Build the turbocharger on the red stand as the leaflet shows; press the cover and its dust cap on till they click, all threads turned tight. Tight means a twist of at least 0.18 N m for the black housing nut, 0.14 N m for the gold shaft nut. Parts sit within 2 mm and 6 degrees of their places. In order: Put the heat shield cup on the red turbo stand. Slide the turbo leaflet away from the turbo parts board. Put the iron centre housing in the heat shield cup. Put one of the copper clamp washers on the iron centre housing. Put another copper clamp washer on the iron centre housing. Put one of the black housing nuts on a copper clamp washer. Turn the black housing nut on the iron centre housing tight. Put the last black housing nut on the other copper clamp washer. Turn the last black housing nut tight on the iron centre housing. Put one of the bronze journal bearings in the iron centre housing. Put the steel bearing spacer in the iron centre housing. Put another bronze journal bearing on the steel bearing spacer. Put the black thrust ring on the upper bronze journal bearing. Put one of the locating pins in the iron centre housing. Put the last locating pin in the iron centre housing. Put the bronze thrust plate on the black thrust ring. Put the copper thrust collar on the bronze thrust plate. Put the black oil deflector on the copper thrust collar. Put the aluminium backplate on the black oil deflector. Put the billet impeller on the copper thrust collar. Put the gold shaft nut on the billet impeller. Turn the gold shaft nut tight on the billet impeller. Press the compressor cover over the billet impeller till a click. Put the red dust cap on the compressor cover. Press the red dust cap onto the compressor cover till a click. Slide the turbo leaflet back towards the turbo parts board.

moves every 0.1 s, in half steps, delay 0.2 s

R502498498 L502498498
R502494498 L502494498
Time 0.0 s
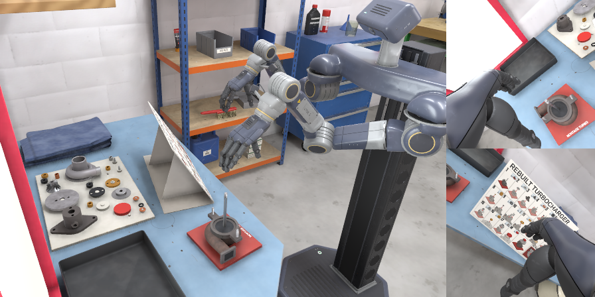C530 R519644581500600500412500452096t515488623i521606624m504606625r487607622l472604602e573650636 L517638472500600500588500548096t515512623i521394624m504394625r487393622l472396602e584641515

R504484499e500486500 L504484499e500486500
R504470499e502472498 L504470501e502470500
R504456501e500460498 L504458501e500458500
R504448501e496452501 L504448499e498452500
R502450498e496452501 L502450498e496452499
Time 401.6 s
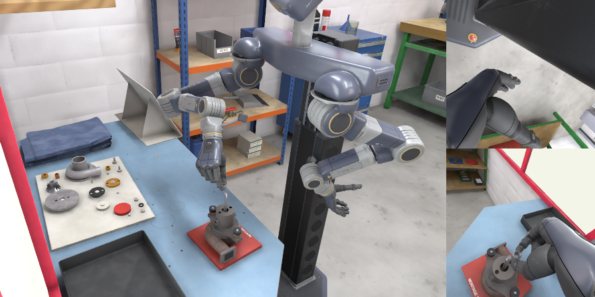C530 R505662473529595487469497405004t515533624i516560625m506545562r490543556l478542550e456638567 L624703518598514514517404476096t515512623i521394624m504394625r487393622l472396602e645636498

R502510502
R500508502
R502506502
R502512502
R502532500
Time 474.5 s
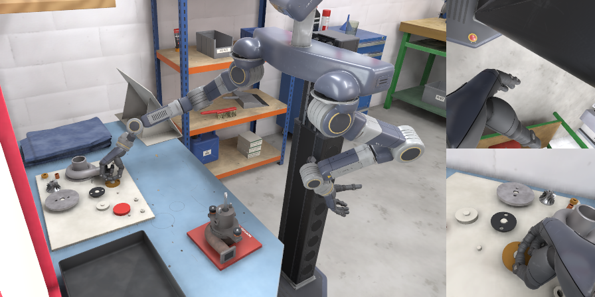C530 R396714546513590458406497466000t518540607i519552609m506543574r490540566l478539560e480651614 L624703518598514514517404476096t515512623i521394624m504394625r487393622l472396602e646636498

Rm500500497r500500497l501500497
Rm500500497r500500497l501501497
Rt501505498m500500497
R500500498m500500497r499500497l500500498
R500488498502500500500m500500497r499500497l500500498
R502474498504498501500m500500497l500500498
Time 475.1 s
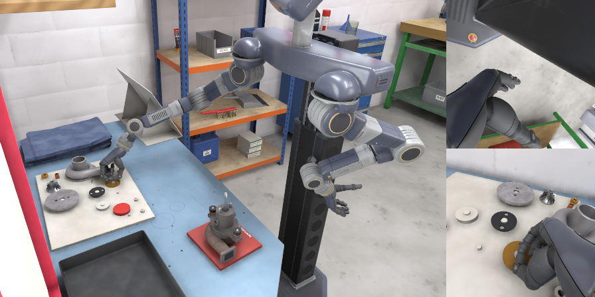C530 R396714546513590458406497466000t518540606i519550607m507544569r491540561l480540555e480651614 L624703518598514514517404476096t515512623i521394624m504394625r487393622l472396602e646636498

R502470498513494507500m500500497r500501498l500501498
R503474497522492511500m500500497r500501498
R505476495526490512500t500502499i500498499m500501498l500501499e478460514
R505478495526490512500t500501499i500499499m500501501r500502500l500501500e477460509
R503478495526490512500m500500503r500501502l500500501e480464506
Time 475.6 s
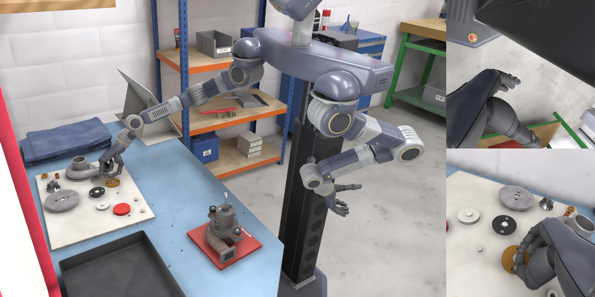C530 R396709546509595470408497461000t518540606i519550607m507544564r490540557l479540552e477644617 L624703518598513514517404476096t515512623i521394624m504394625r487393622l472396602e646636498

R503478495526490512500l500500502e481470502
R505478495526490512500m500500502r500500502e482472498
R505480495522490511500m500500502l501499502e484476496
R505488497513494507500
R502494498505498503500r500500501
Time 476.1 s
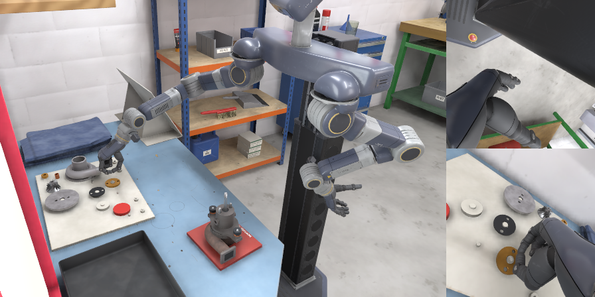C530 R397703546499600495413497452000t518539606i519551607m507544567r490541559l478541554e472635617 L624703518598513514516404476096t515512623i521394624m504394625r487393622l472396602e645636498

hold
hold
Ri500499500
Rt500498503i500502504m499500504
Rt500486514i497520517m499500521r500500501
Rt498465519i499538519m498523548r500500502l500500501
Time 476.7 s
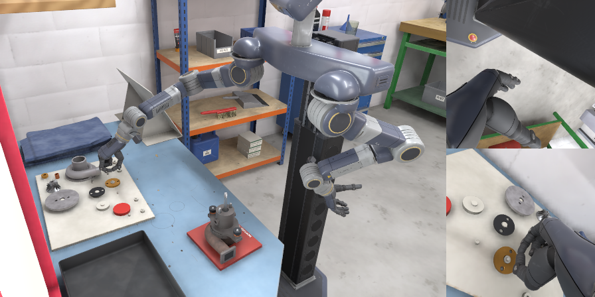C530 R397702546497600499414497450000t518539606i519552608m507544569r490541561l479540555e471635617 L624703518598513514517404476096t515512623i521394624m504394625r487393622l472396602e645636498

Rt497458514i503543512m498548552l500500503
Rt499466505i504531502m500554534r500500502
Rt500482499i506519496m502537510r500500502l500500503
Rt500490498m502520500
Rm501512499r500500502
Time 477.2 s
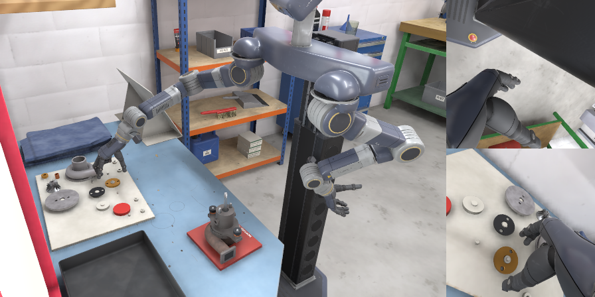C530 R397702546497600499414497450091t516492624i521601626m505595626r490541563l479540558e471635617 L624703518598513514517404476096t515512623i521394624m504394625r487393622l472396602e645636498

Rt499497499l500499501
Rr500499501
Rm500501500r500499501
R502502498t500504501i500498500m500495500
R502518498t500512502i500491500m500487501
R500532498500498498500t500512501m500487500
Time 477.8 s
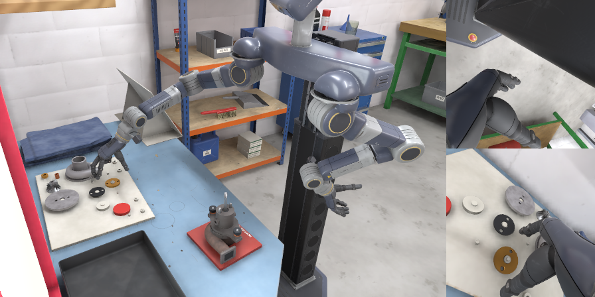C530 R397702546497600499414497450096t515487623i524602626m506606625r490540566l478539560e471635617 L624703518598513514517404476096t515512623i521394624m504394625r487393622l472396602e645636498

R500534498t500513500i500495498m500488500
R500528498t500503500i500500499m500495500
R500522498t500504500i500497500m500496500
R500516498t500508500i500496500m500496500l501500499
R502510500t500503500i500497500m500499500l501500500
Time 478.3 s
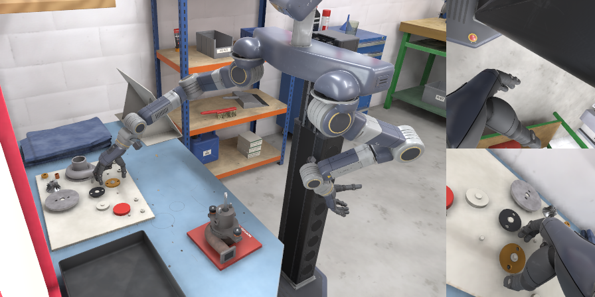C530 R397710545498600499414498449074t515502624i523593625m506590625r490540566l478539560e471639614 L624703518598513514517404476096t515512623i521394624m504394625r487393622l472396602e645636498

R502506500t500507500i500497500m500496500l500500499
Rt500498500i501500500m500501500l500500501
hold
Rt500497500i500501500
Rt500497500
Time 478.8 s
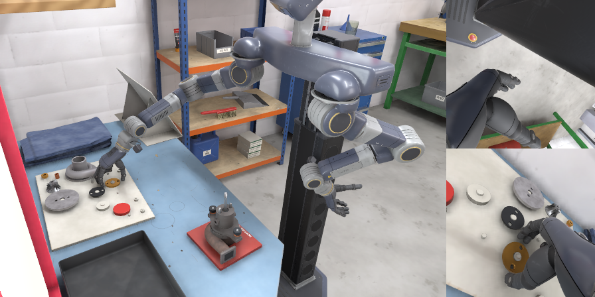C530 R397712545498600499414498449066t515507624i524588625m506587625r490540566l479539560e471640614 L624703518598514514517404476096t515512623i521394624m504394625r487393622l472396602e645636498

Rt500503500i500496500m500496500
Rt500504500i500495500m500495500
Rm500495500
Rt500505500i500495500m500495500
Ri500495500m500495500
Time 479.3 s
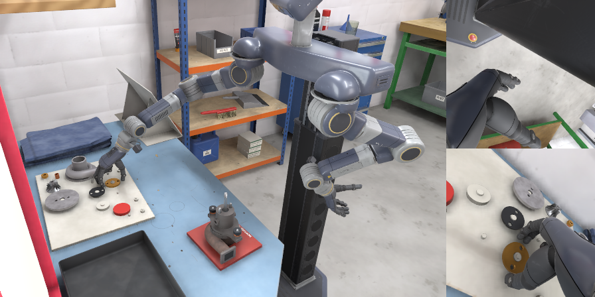C530 R397712545499600500414498449063t515507624i524585625m506585625r490540566l479539560e471640614 L624703518598514514517404476096t515512623i521394624m504394625r487393622l472396602e645636498

Rt500505500i500495500m500495500
Rt499500500i500495500m501500500
Rt499500500i500495500m500501500
Rt500503500i500499500m500499500l500500499
Rt500508500i500498500m500496499r500500499l500501498
Rt500509500m500495499r500500497l501500497
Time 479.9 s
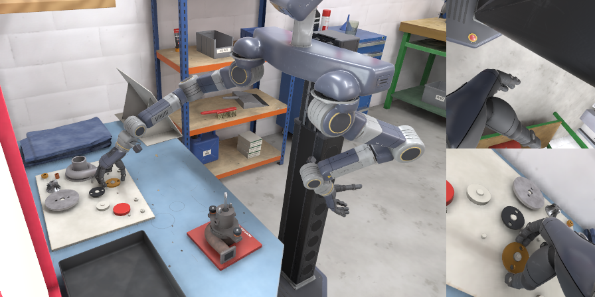C530 R396712545498600499414498449058t515507624i524578626m506581625r490540566l479539560e471640614 L624703518598514514517404476096t515512623i521394624m504394625r487393622l472396602e645636498

Rt500509500i499497499l501500497
Rt500509500i499496500m500495500r500500497l500500497
Rr500500497
Ri500496500l500501498
R502502500r499501498
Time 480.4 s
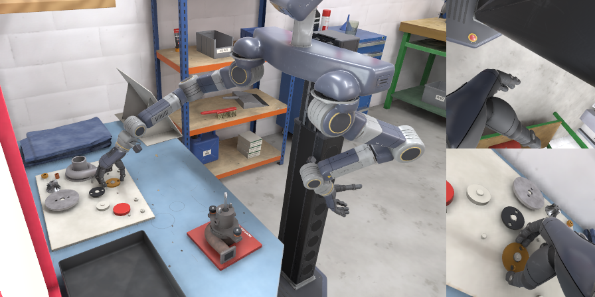C530 R396712545498600499414498449052t515511625i523578626m506578625r491540562l479539556e471640614 L624703518598514514517404476096t515512623i521394624m504394625r487393622l472396602e645636498

R502500500m500496499
R502496500
R502494500
R502492500t500508499i500495499m500495499
R502490500t500508499m500496499
Rt500506499i500497499m500495499
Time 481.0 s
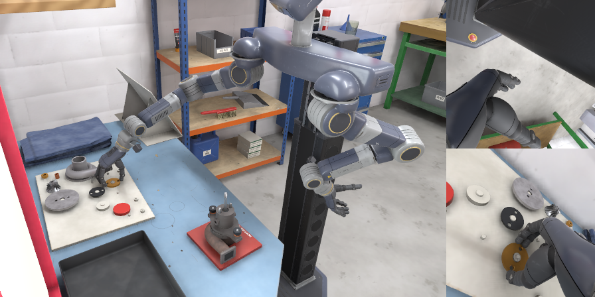C530 R396711545498600499414498449047t515514625i524575625m506576625r490541560l479540554e471639614 L624703518598513514517404476096t515512623i521394624m504394625r487393622l472396602e645636498

Rt500505500i500496500m500495500r500501499l500500499
Rt501506500i499496500m500495500r500501498l500501499
Rt500503501i500498501m500497501r500499506l500499505
Rt500503501i500497501m500497501
Rt500503501i501497501m500497501
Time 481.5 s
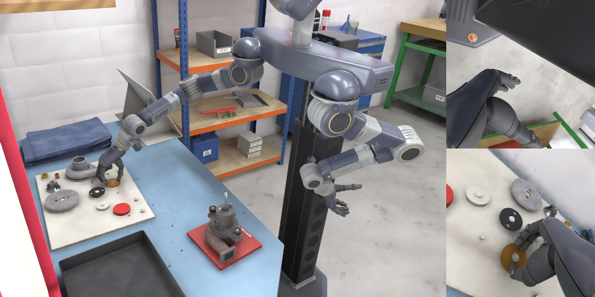C530 R396710545498600499414498449030t515524624i523569625m506569624r490542559l478541554e471639614 L624703518598513514517404476096t515512623i521394624m504394625r487393622l472396602e645636498

Rt500505500i500495500m500496500
Rt500506500i500494500m500495500
Rt499506500i500494500m500495500
Rt500505500i500494500m500495500
Rt500505500i500494500m500495500
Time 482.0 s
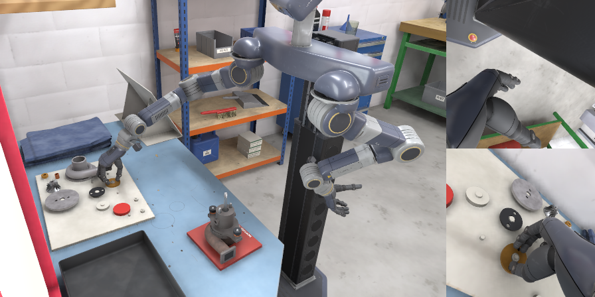C530 R396710545498600499414498449019t515530625i524563626m506563625r490540566l478539559e471639614 L624703518598513514517404476096t515512623i521394624m504394625r487393622l472396602e645636498

Rt500506500i500494500m500495500
Rt500506500i500494500m500495500
Rt500506500i500494500m500495500
Rt500503500i500498500m500498500
Rt499491502i501513503m499492493
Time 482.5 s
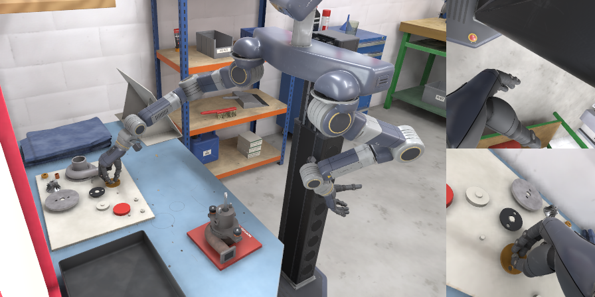C530 R396710545498600499414498449003t515537625i524554626m506556626r490540566l478539559e471639614 L624703518598513514517404476096t515512623i521394624m504394625r487393622l472396602e645636498

Rt500477502i499528503m498485476
Rt498458499i494546500m499485458
Rt501465498i493536497m501494460
Rt501470496i495522496m501501476
Rt501485496i496512496
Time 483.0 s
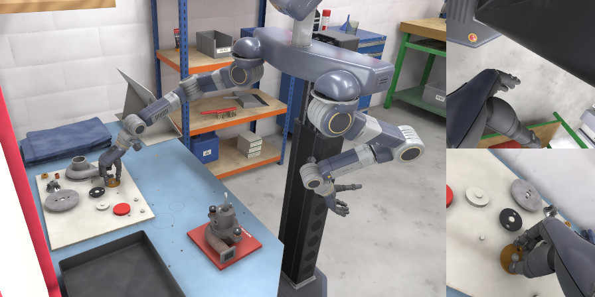C530 R396710545498600499414498449039t514510627i521587629m505540592r490540566l478539559e471639614 L624703518598513514517404476096t515512623i521394624m504394625r487393622l472396602e645636498

Rm500502496
Rt500496499
hold
hold
Rm500500499
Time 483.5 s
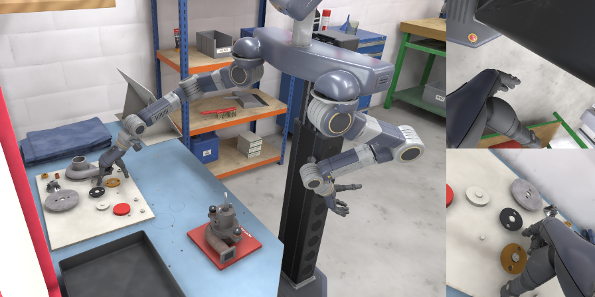C530 R396711545498600499414498449070t515488623i516601625m506543575r490540566l478539559e471639614 L624703518598513514517404476096t515512623i521394624m504394625r487393622l472396602e645636498

Rt500502501i499499500
R502498500498500500500t500510501i499491500
R502496500496502499500t500511501i500490500
R500496502495502497500t500514501
R499496504491504496500i500491489
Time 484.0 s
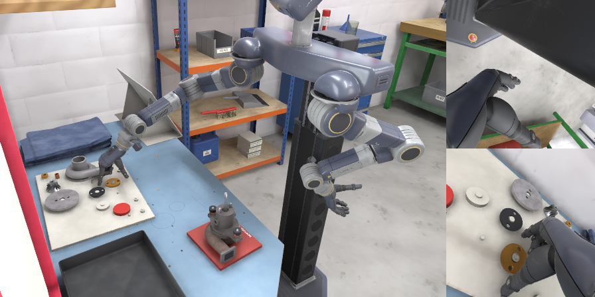C530 R396710545499600498414498450059t515494624i515592626m506543574r490540566l478539559e472639615 L624703518598513514517404476096t515512623i521394624m504394625r487393622l472396602e645636498

R499494506487504495500
R499494504483506492500t500501497i500497492
R499494506481506492500t500504493i500499495
R499496506481506492500t500504492
R499498506481506492500t499503493
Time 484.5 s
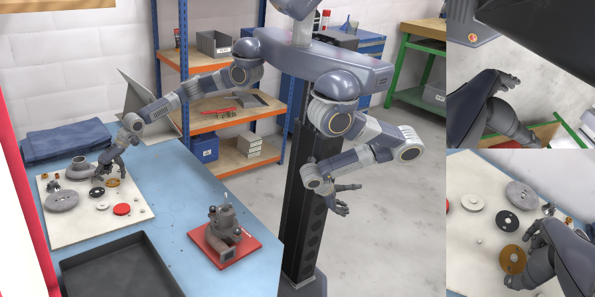C530 R396709546505599485411497454043t516506623i515583615m506543574r490540566l478539559e474641616 L624703518598513514517404476096t515512623i521394624m504394625r487393622l472396602e645636498

R498500508482506490500t500504493
R499500506482506490500t500506500i501494499m500500499r500500499
R499502506483506492500t500501498i500500499m501500500r500500501
R501502504485506493500i500501500r500500501
R501502504487506493500t499499496m500500501
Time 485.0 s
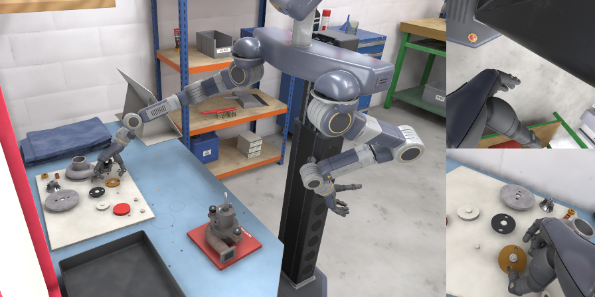C530 R395710547512594467408497460033t515513616i516579612m506543574r490540566l478539559e477646616 L624703518598513514517404476096t515512623i521394624m504394625r487393622l472396602e645636498

R502502502491504496500t500500497
R500500502492502498500
hold
hold
hold
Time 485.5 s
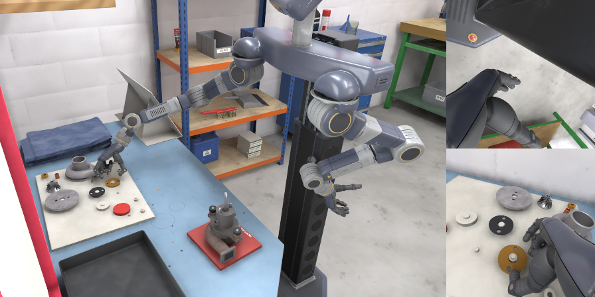C530 R395710548514590459407498463036t515512612i515582613m506543575r490540567l478539559e479649615 L624703518598513514517404476096t515512623i521394624m504394625r487393622l472396602e645636498

R503504495503498497500e490492498
R505512489e487492493
R507516487
R506516491500500498500
R506514493
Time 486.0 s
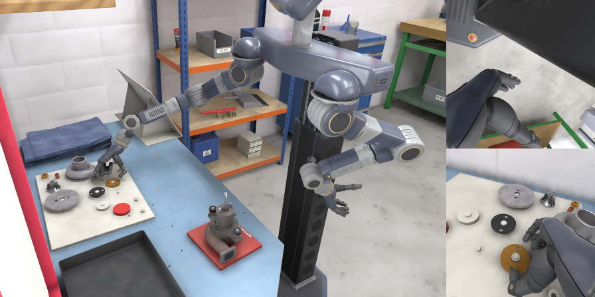C530 R396712546516590460407500462036t515512612i515582613m506543575r490540567l478539559e478648613 L624703518598513514516404476096t515512623i521394624m504394625r487393622l472396602e645636498

R503510495
R503506497
R503504497
hold
R503504497
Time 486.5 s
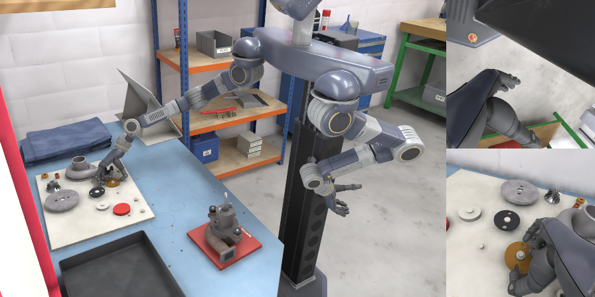C530 R396715545517590460407500462036t515512611i515582613m506543575r490540567l478539559e477649612 L624703518598514514517404476096t515512623i521394624m504394625r487393622l472396602e645636498

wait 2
Ri501495495
R503506497
Rt500501500i500499499
Rt499505500i499499503m500500499r500500499
Rt500506500m500500497r500500497l501500498
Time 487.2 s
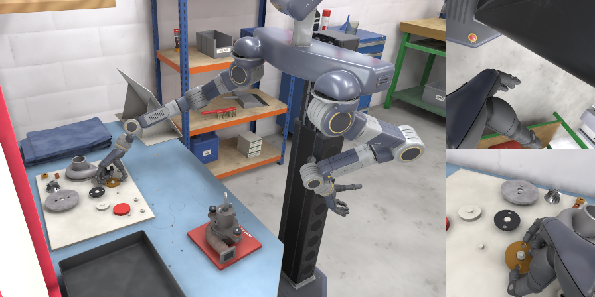C530 R396715545517590460407501462034t516512611i516578608m506543575r490540567l478539559e477649612 L624703518598514514517404476096t515512623i521394624m504394625r487393622l472396602e645636498

Rt500507499i500497500
Rm500500497r500500497l501500497
Rm500500497r500501497l500501498
Rt499505499
hold
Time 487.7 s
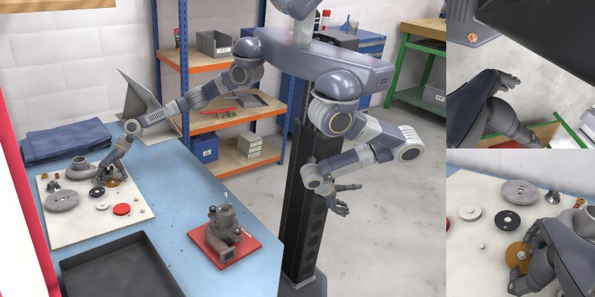C530 R397715545517590460407500462033t516513610i516579610m506543570r490541562l479540556e477650612 L624703518598514514517404476096t515512623i521394624m504394625r487393622l472396602e645636498

hold
R502502498
hold
R502500498
R502498500
R500496500
R500494500
R502492498
R502490498t501505499i501495499m500501498r500501498l500500499
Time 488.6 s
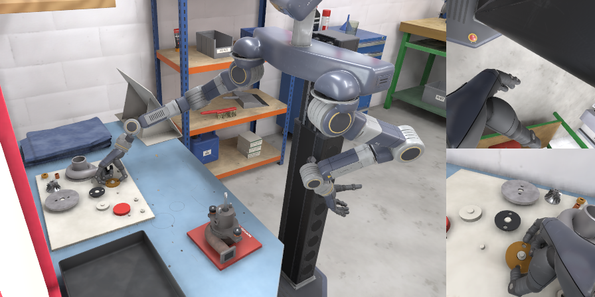C530 R397715545517590460407501462032t515514610i515579610m506543569r490541562l478540556e477649612 L624703518598513514517404476096t515512623i521394624m504394625r487393622l472396602e645636498

R500490500t501506499l500500498
R500490500t501507499i501494499m500500498r500501498
Ri501493499m500500498r500500498l501501498
Rt501508498i501492498m500500498r500501498
Rt501509499m500501498r500501498l500501498
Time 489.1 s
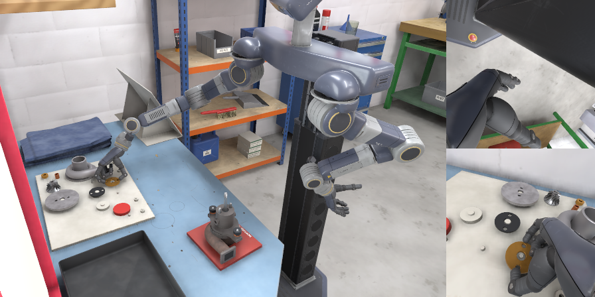C530 R397713545517590460407501462032t515514610i516579611m506544567r490542559l478540554e477649613 L624703518598513514517404476096t515512623i521394624m504394625r487393622l472396602e645636498

Rt501510498i501491497m500501498r500501498
R502494498m500501498
R502482498l500500499
R505466497
R523452487e502476527
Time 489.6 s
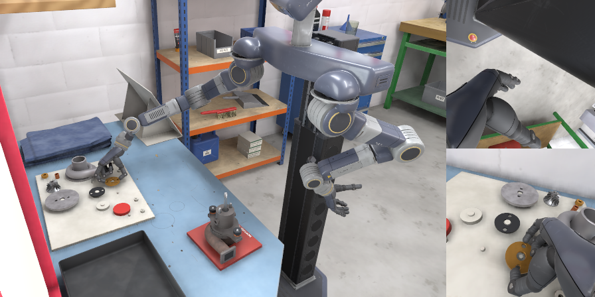C530 R397712545517590460407501462033t516514610i516579611m506545564r490543557l478541552e477648613 L624703518598513514517404476096t515512623i521394624m504394625r487393622l472396602e645636498

R545446473500498500500e509472535
R565450459500496502500e513478532
R579460448500494500500e515484526
R585466443500494500500e512490519
R584466445502494500500
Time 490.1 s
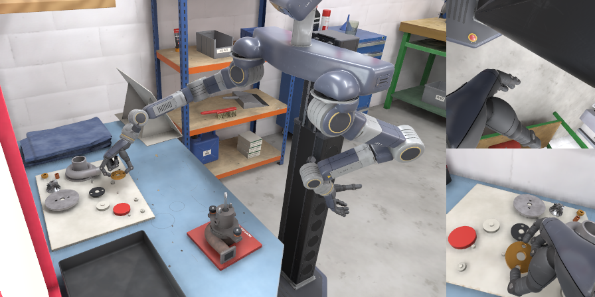C530 R410699536517590461409500460033t516514610i516579611m506545564r490543557l478541551e480642621 L624703518598513514517404476096t515512623i521394624m504394625r487393622l472396602e645636498

R584466445
R585466443500496500500
R584468445500494500500
R582466445500494500500e498514489
R582466445500494500500e492514482
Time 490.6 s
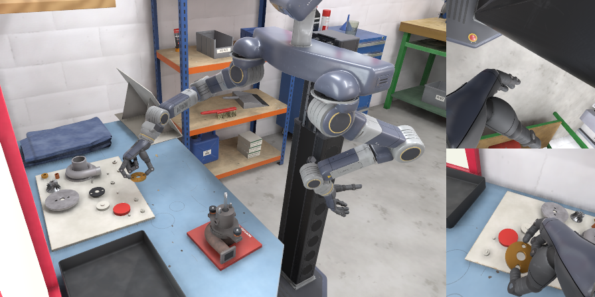C530 R433691521518591462410500455033t516514610i516579611m506545564r490543557l478541551e483644622 L624703518598514514517404476096t515512623i521394624m504394625r487393622l472396602e645636498

R584468445500494498500e491520475
R584468445500494498500e487522466
R582466445500494500500e483522459
R582466445e476522452
R584468445500496500500e472522442
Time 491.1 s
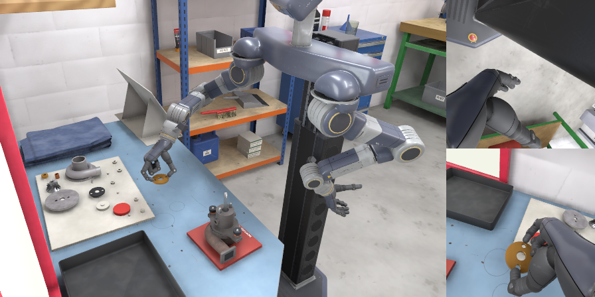C530 R456682506520591464413500451033t516514610i516579611m506545564r490543557l478541551e480650614 L624703518598513514517404476096t515512623i521394624m504394625r487393622l472396602e645636498

R584468445502494500500e468520431
R584468445502494500500e467516421
R584468445500494500500e467512411
R582468447500494500500e469508401
R582468447500494500500e473502391
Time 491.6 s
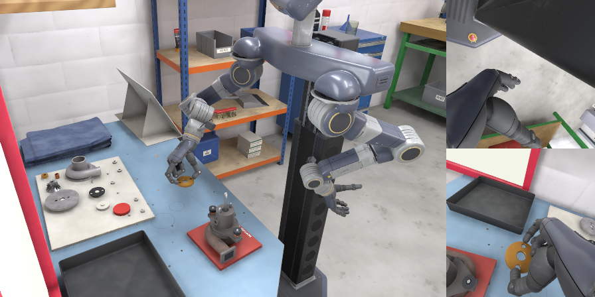C530 R479673491522591465415500447033t516514610i516579611m506545564r490543557l478541551e471655594 L624703518598514514517404476096t515512623i521394624m504394625r487393622l472396602e645636498

R582468447e481496385
R575470451500496502500e488490391
R564476461e496488409
R538486478500496500500
hold
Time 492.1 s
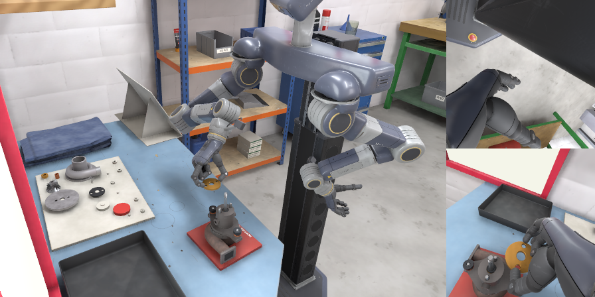C530 R499665477522591466417499444033t516514610i516579611m506545564r490543557l478541551e467653565 L624703518598513514517404476096t515512623i521394624m504394625r487393622l472396602e645636498

hold
hold
R502498502
hold
hold
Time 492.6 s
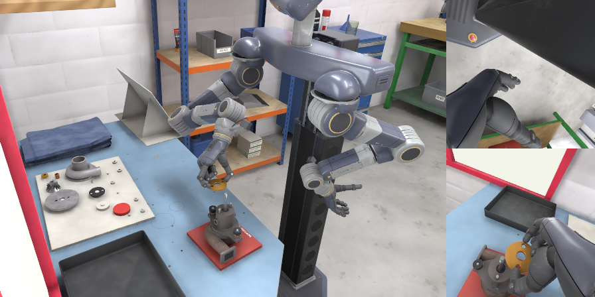C530 R501664476523591466418500443033t516514610i516579611m506545564r490543557l478541551e467653563 L624703518598514514517404476096t515512623i521394624m504394625r487393622l472396602e645636498

R499500504
hold
hold
hold
R515500489
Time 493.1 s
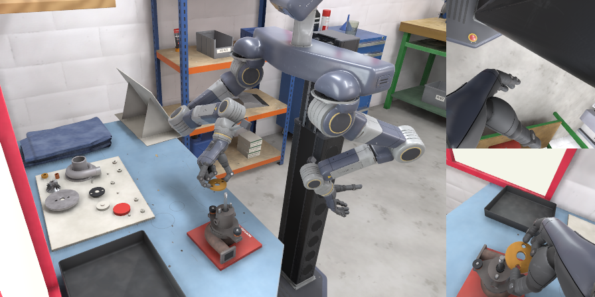C530 R500664476523591466418499443033t516514610i516579611m506545564r490543557l478541551e467653564 L624703518598514514517404476096t515512623i521394624m504394625r487393622l472396602e645636498

R529502480
R532504476500500498500
R527506481
R514508491
R504510499
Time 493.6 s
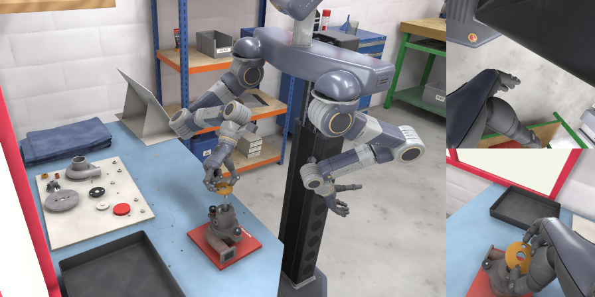C530 R507665472524591467418500443033t516514610i516579611m506545564r490543557l478541551e469654556 L624703518598514514517404476096t515512623i521394624m504394625r487393622l472396602e645636498

R502514502
R502520502e499504512
R500528502
R500538502
R502542502
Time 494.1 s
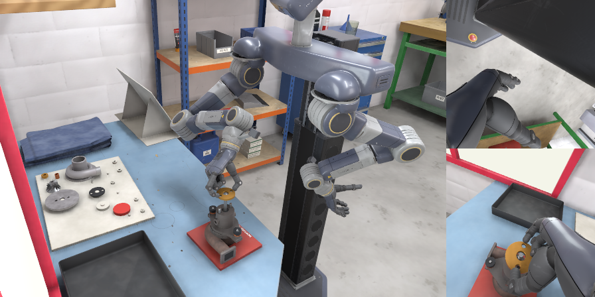C530 R507671471524591467418500443033t516514610i516579611m506545564r490543557l478541551e470655558 L624703518598514514517404476096t515512623i521394624m504394625r487393622l472396602e645636498

R502540502
R502528502
R500514500
R500506500
R500508502e495498503
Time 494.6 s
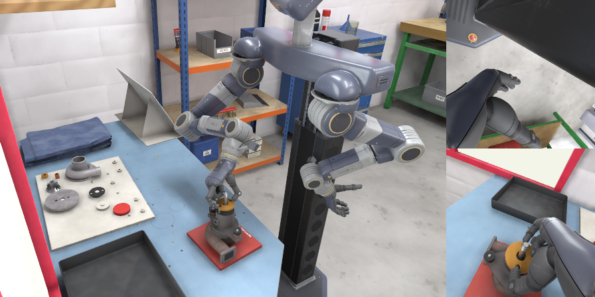C530 R507680471524591467418500443033t516514610i516579611m506545564r490543557l478541551e472659563 L624703518598514514517404476096t515512623i521394624m504394625r487393622l472396602e645636498

R500512502
R502514502
R502512500
R502508500
R500502502
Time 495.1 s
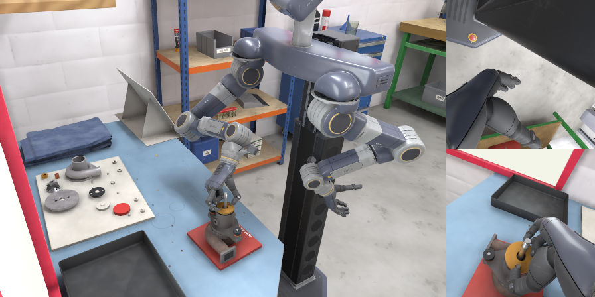C530 R507683471524591467418500443033t516514610i516579611m506545564r490543557l478541551e473660565 L624703518598514514517404476096t515512623i521394624m504394625r487393622l472396602e645636498

hold
hold
hold
hold
hold
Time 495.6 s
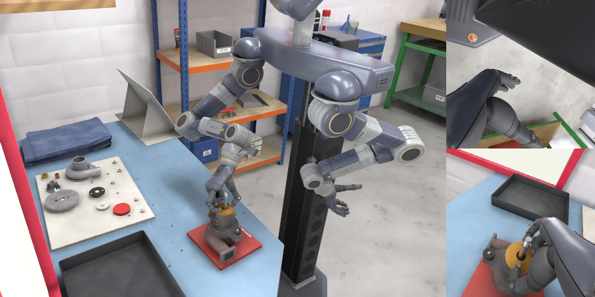C530 R507684471524591467418500443033t516514610i516579611m506545564r490543557l478541551e473660565 L624703518598514514517404476096t515512623i521394624m504394625r487393622l472396602e645636498

hold
hold
hold
hold
hold
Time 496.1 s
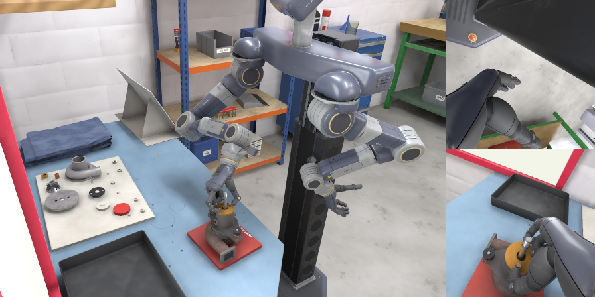C530 R507684471524591467418500443033t516514610i516579611m506545564r490543557l478541551e473660565 L624703518598514514517404476096t515512623i521394624m504394625r487393622l472396602e645636498

hold
hold
hold
hold
hold
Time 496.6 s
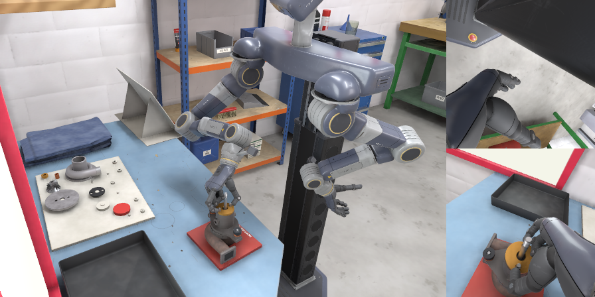C530 R507684471524591467418500443033t516514610i516579611m506545564r490543557l478541551e473660565 L624703518598514514517404476096t515512623i521394624m504394625r487393622l472396602e645636498

hold
hold
hold
hold
hold
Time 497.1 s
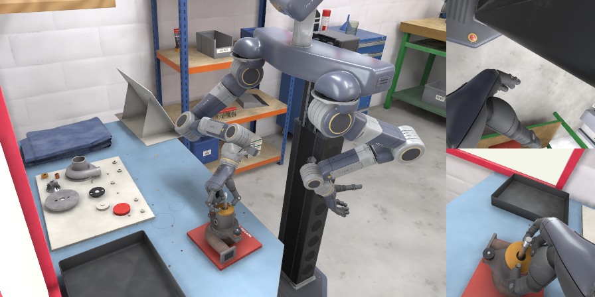C530 R507684471524591467418500443033t516514610i516579611m506545564r490543557l478541551e473660565 L624703518598514514517404476096t515512623i521394624m504394625r487393622l472396602e645636498

hold
hold
hold
hold
hold
